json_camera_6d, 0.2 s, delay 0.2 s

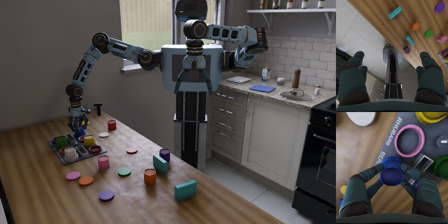R -501 93 1452, 0 93 36, -38 33 -86, 32, tips 19 -24 130, 19 24 131, -19 24 131, -19 -24 131. L 98 -86 990, 1 94 35, -99 -3 11, 112, tips 19 66 131, 19 -66 131, -19 -66 131, -19 66 131. Base. Camera 648, 0 -94 -35
{"right": {"position": [-0.501, 0.093, 1.452], "rotation": [0.923, 0.141, -0.357, -0.384, 0.329, -0.863], "gripper": 0.032, "thumb": [0.019, -0.024, 0.130], "index": [0.019, 0.024, 0.131], "middle": [-0.019, 0.024, 0.131], "ring": [-0.019, -0.024, 0.131]}, "left": {"position": [0.098, -0.086, 0.990], "rotation": [-0.114, 0.352, -0.929, -0.993, -0.034, 0.109], "gripper": 0.112, "thumb": [0.019, 0.066, 0.131], "index": [0.019, -0.066, 0.131], "middle": [-0.019, -0.066, 0.131], "ring": [-0.019, 0.066, 0.131]}, "base": [0.000, 0.000, 0.000]}

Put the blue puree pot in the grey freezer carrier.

{"right": {"position": [-0.502, 0.068, 1.449], "rotation": [0.923, 0.142, -0.357, -0.384, 0.329, -0.863], "gripper": 0.059, "thumb": [0.019, -0.043, 0.132], "index": [0.019, 0.043, 0.131], "middle": [-0.019, 0.044, 0.131], "ring": [-0.019, -0.043, 0.131]}, "left": {"position": [0.098, -0.086, 0.990], "rotation": [-0.114, 0.352, -0.929, -0.993, -0.035, 0.109], "gripper": 0.112, "thumb": [0.019, 0.066, 0.131], "index": [0.019, -0.066, 0.131], "middle": [-0.019, -0.066, 0.131], "ring": [-0.019, 0.066, 0.131]}, "base": [0.000, 0.000, 0.000]}
